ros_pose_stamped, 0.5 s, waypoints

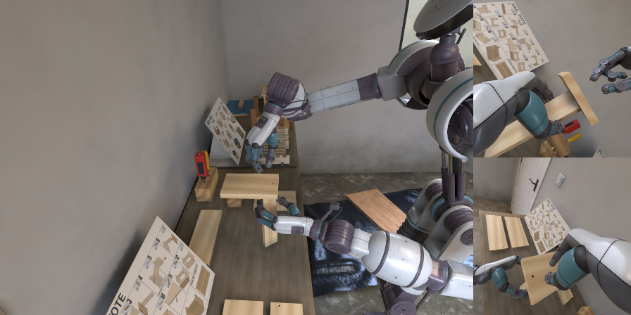R 591 129 1185, -1 0 -100, 73 68 -1, 7, tips 22 38 153, 24 78 155, 8 54 93. L 579 133 1034, 56 -82 8, -82 -56 -3, 48, tips 23 -23 153, 30 -92 154, 7 -92 155. Base. Camera 531 980 1704, 15 -86 -49, -99 -12 -9
right_pose: {position: {x: 0.5912, y: 0.1288, z: 1.1849}, orientation: {x: -0.400, y: -0.916, z: 0.003, w: 0.003}}
right_gripper: {position: 0.0075}
right_thumb: {thumb_x: 0.0215, thumb_y: 0.0381, thumb_z: 0.1535}
right_index: {index_x: 0.0235, index_y: 0.0777, index_z: 0.1548}
right_middle: {middle_x: 0.0084, middle_y: 0.0543, middle_z: 0.0931}
left_pose: {position: {x: 0.5786, y: 0.1334, z: 1.0343}, orientation: {x: 0.596, y: -0.325, z: 0.654, w: 0.335}}
left_gripper: {position: 0.0483}
left_thumb: {thumb_x: 0.0229, thumb_y: -0.0232, thumb_z: 0.1531}
left_index: {index_x: 0.0305, index_y: -0.0919, index_z: 0.1544}
left_middle: {middle_x: 0.0070, middle_y: -0.0920, middle_z: 0.1547}
base: {forward: 0.0000, left: 0.0000, turn_left: 0.000}

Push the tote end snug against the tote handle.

right_pose: {position: {x: 0.5914, y: 0.1402, z: 1.1479}, orientation: {x: -0.375, y: -0.927, z: -0.002, w: 0.005}}
right_gripper: {position: 0.0078}
right_thumb: {thumb_x: 0.0216, thumb_y: 0.0379, thumb_z: 0.1535}
right_index: {index_x: 0.0239, index_y: 0.0781, index_z: 0.1551}
right_middle: {middle_x: 0.0081, middle_y: 0.0542, middle_z: 0.0934}
left_pose: {position: {x: 0.5785, y: 0.1332, z: 1.0295}, orientation: {x: 0.596, y: -0.326, z: 0.653, w: 0.334}}
left_gripper: {position: 0.0335}
left_thumb: {thumb_x: 0.0206, thumb_y: -0.0647, thumb_z: 0.1402}
left_index: {index_x: 0.0299, index_y: -0.0645, index_z: 0.1472}
left_middle: {middle_x: 0.0071, middle_y: -0.0788, middle_z: 0.1515}
